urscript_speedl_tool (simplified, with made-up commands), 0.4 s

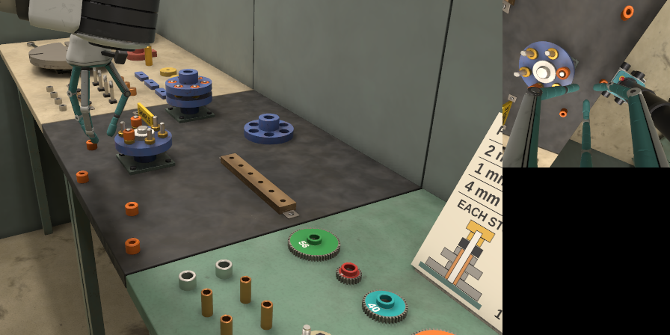R -305 436 1041, -1 100 0, -87 -1 -49, 34, tips 0 -23 199, 20 12 199, -20 12 200. Base. Camera 524, 0 44 90, 100 -1 0

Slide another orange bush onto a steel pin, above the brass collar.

speedl(in_tool([0.033, 0.066, 0.054, 0.02, 0.00, 0.00]), a=5)
rq_move(205)
set_thumb([0.000, -0.001, 0.002])
set_index([0.003, -0.001, 0.001])
set_middle([0.000, 0.000, 0.000])
set_base([0.000, 0.000, 0.000])
